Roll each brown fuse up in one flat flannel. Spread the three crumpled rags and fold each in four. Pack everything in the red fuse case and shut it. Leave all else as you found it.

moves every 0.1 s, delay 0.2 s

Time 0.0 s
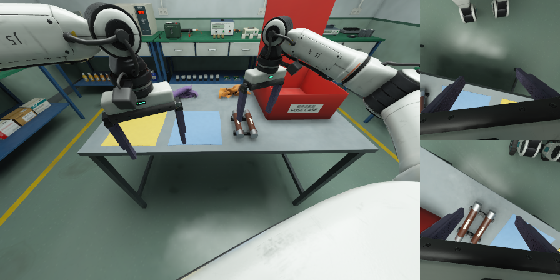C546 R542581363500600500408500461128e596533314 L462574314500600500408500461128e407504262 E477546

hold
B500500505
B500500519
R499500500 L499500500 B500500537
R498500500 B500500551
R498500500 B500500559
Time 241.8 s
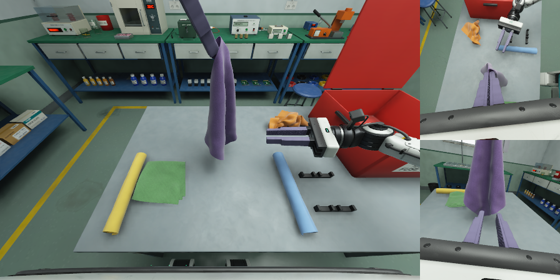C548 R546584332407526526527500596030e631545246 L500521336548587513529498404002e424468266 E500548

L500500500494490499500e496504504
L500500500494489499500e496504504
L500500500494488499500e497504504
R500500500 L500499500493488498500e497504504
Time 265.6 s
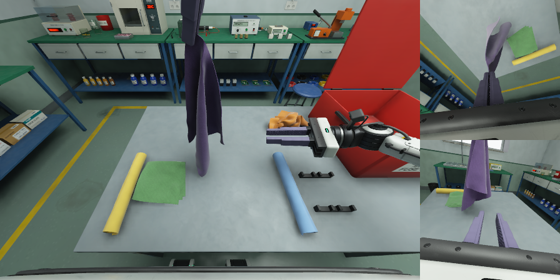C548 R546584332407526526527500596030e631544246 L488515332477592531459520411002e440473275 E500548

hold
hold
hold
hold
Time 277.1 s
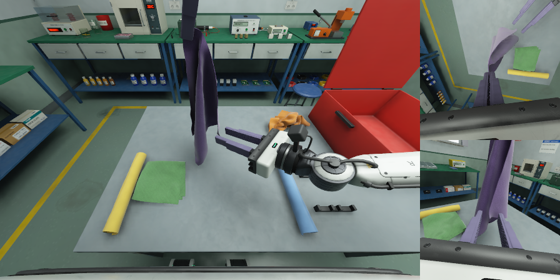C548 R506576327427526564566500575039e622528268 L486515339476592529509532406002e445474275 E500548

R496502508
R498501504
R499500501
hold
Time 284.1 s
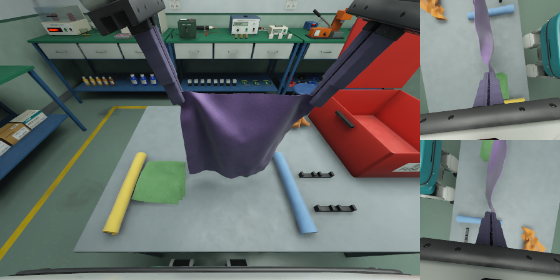C548 R551537310477597501500499600002e616495258 L482536310525597500500501400002e400486275 E500548

hold
hold
hold
hold
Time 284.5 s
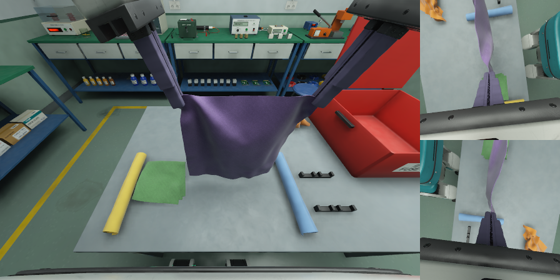C548 R551537309478597500501500600002e616495258 L482537309526596500499500400002e400486275 E500548

hold
hold
hold
hold
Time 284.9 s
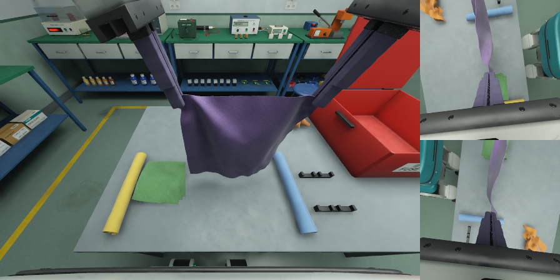C548 R551537309478597500501500600002e616495258 L482537310526597500499500400002e400486275 E500548

hold
hold
hold
hold
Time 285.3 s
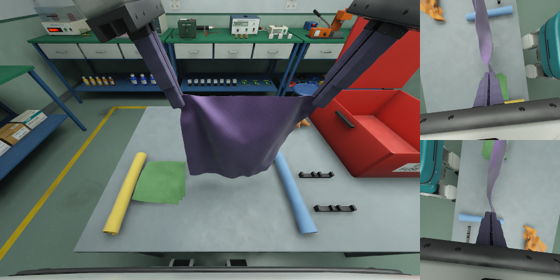C548 R551537309478597500501500600002e616495258 L482537310526597500499500400002e400486275 E500548

hold
hold
hold
hold
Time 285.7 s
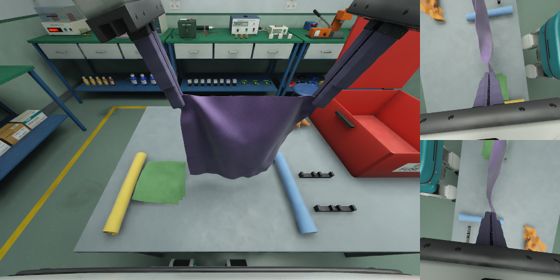C548 R551537309478597500501500600002e616495258 L482537310526597500499500400002e400486275 E500548

hold
hold
hold
hold
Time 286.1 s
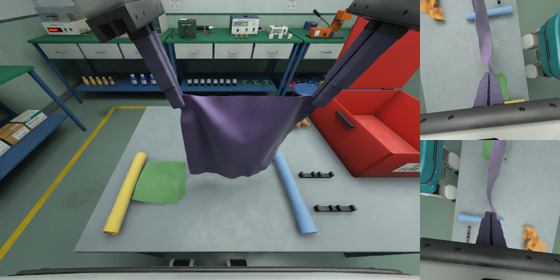C548 R551537309478597500501500600002e616495258 L482537310526597500499500400002e400486275 E500548

hold
hold
R500502491499499499500 L500502491498500501500
R501504481497499498500 L499504481497500502500
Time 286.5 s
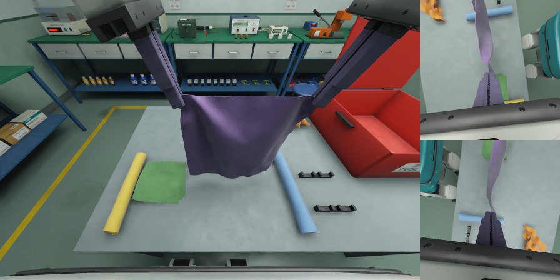C548 R551537309478597500501500600002e616495258 L482537310526597500499500400002e400486275 E500548

R501505474496499498500 L499505475496501502500
R501505471496499497500 L499506472495502502500
R501506472495499497500 L499507471495501502500e497497494
R501507473495499497500e504500492 L499507472496501502500
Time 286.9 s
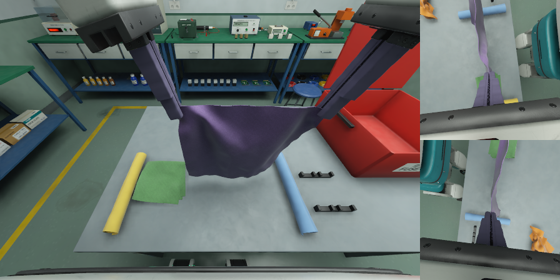C548 R551539299481598496499504600002e618496256 L482539300523597494498495400002e399486274 E500548

R501509477496499498500e505501492 L499507477497501501500
R501509482 L499508482497501501500
R501511488 L500511488
R500513492499500500500 L501514493
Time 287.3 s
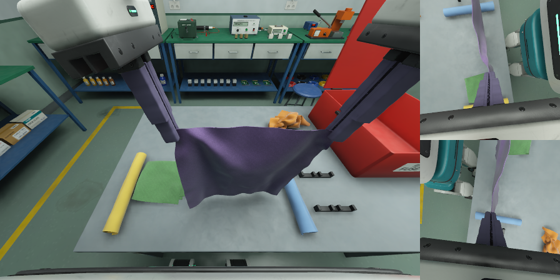C548 R552543289484598490499510600002e621497253 L481543289521597490497490401002e397485271 E500548

R500515495 L500515496
R500516498 L499515498
R500514504 L500514504
R500512511 L500512511
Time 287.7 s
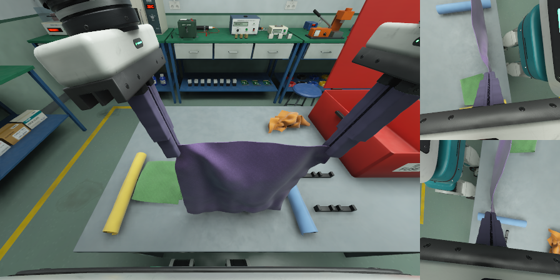C548 R552549286484598490499510599002e623500252 L482549287521597489497489401002e396487272 E500548

R500511518 L500511517
R500512522 L500512522
R500514524e493498511 L500515524e505506509
R500518525 L500519525e505506509
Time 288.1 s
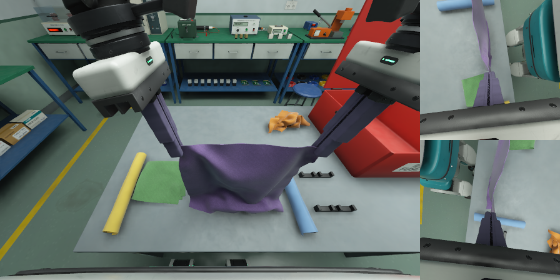C548 R552554293484598489499511599002e621501256 L482554294521597489497489401002e397490276 E500548

R500522526 L500522526
R500525528 L500524528
R500527530 L500527530
R500528531 L500529531
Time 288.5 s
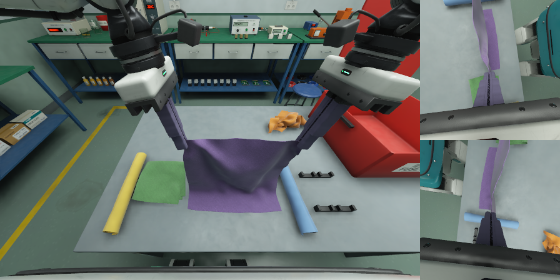C548 R552564305484598489499511599002e618502262 L482564305520597489497489401002e400494281 E500548

R500528532 L500529531
R500528532 L500529532
R500529533e486507520 L500529533
R500530535 L500531534
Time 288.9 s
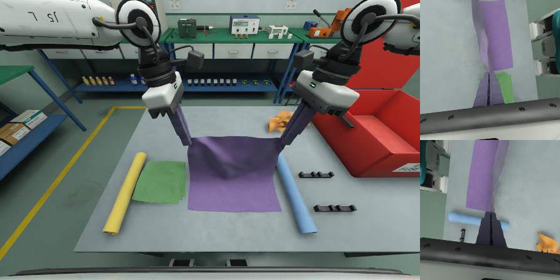C548 R552576319484598489499511599002e613506271 L482577319520597488497489401002e404502288 E500548

R500531537 L500532536e517518514
R500533537 L500533538
R500533537 L501532537
R500531536 L500532536
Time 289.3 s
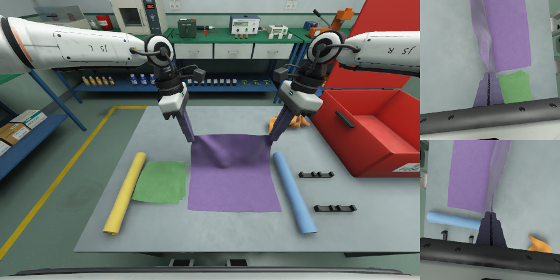C548 R552590335484598489499511599002e605512282 L482591335520597488497489401002e412511295 E500548

R500528534 L500529533
R499525531 L500526530
R499522527503500500500 L500522527503499500500
R500520524505501499500 L501520524505499500500
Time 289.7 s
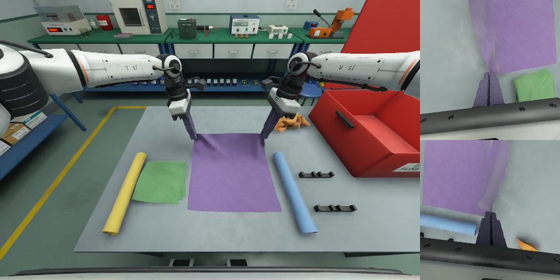C548 R552603349484598489499511599002e595521291 L482604350521597488497489401002e423523300 E500548

R500518523507501500500 L501519523507499500500
R500518522508501500500 L500518522508498500500
R500516520509502500500e499505501 L500516520509498500500
R499514517509502500500e501501499 L500515517509498500500
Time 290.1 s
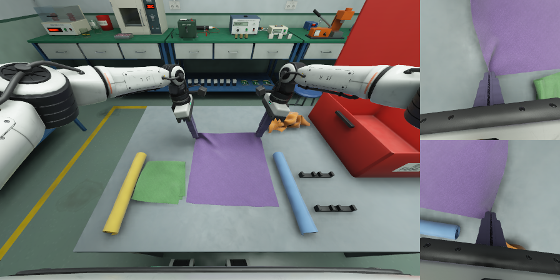C548 R552612360484599497500503600002e590526294 L482613360521598497499498400002e427529301 E500548

R500511514508501500500 L500512514508498500500
R500509512507501500500 L500509511506499499500
R500505507 L500505506504499499500
L500502502
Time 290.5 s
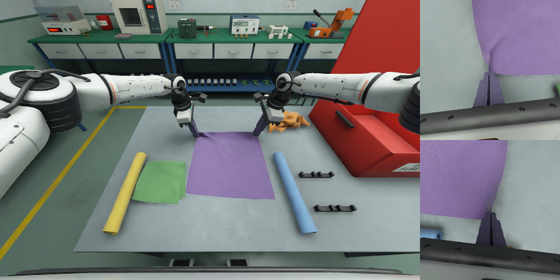C548 R552617366484598509502491600002e590528294 L482618367521597509501509400002e427531301 E500548

hold
hold
R500492493 L500493493
R500484485 L500484487500500501500
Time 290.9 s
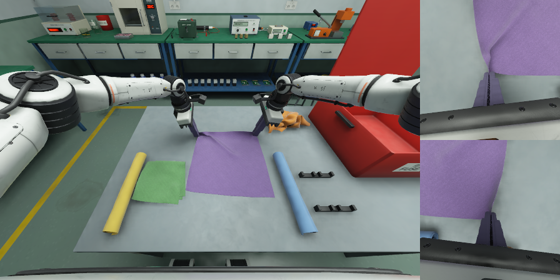C548 R552618367484598510502490599002e591528294 L482618367521597511502511401002e426531301 E500548

R500477480 L499477483
R501476478 L500476481e486477495
R501477478 L500476480e487476494
R500478478 L500478480
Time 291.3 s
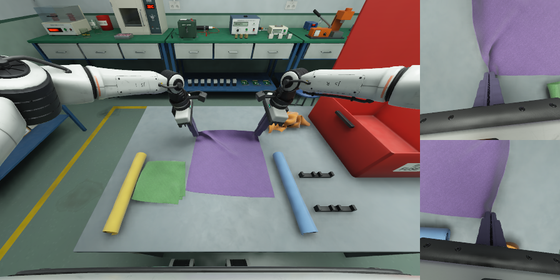C548 R552609359485598511502489599002e598520289 L482610360521597511502511401002e420522299 E500548

R499480477 L499480480
R499482477500499501500 L499481480
R500483477500499502500 L499482479500501500500
R500484477499499503500 L499482479501501500500
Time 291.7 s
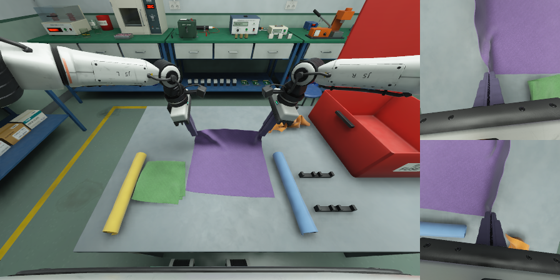C548 R552600349484598511502489599002e605514283 L482601351521597511502511401002e414513296 E500548

R500486477499499504500 L498484479502501500500
R499487477500499504500 L498487479502501500500
R499490477501499504500 L498490479502501500500
R500495477500499503500e515498482 L499494479502501500500
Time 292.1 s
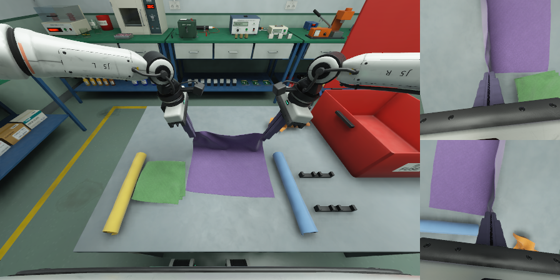C548 R552593339479597511501489599002e613512274 L481594342521597514500514401002e408507292 E500548

R500499477501499503500e514500482 L499499480503501500500
R500503476502499503500e516505480 L500503480505500500500e494488492
R501507476504499504500e518509477 L500506478506500500500e496487492
R500510476506499504500 L500509478508500500500
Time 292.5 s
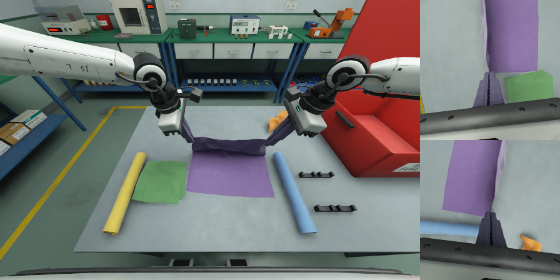C548 R552593328474596513500486599002e620513266 L481593333521596519500520402002e404502288 E500548

R500512476506499503500 L499512479508500500500
R500513477506499503500 L499512479508500500500e498500498
R500513478506500503500e515521474 L500513480508500500500e496509502
R500514479506500502500e512521476 L500514481508500500500e499513505
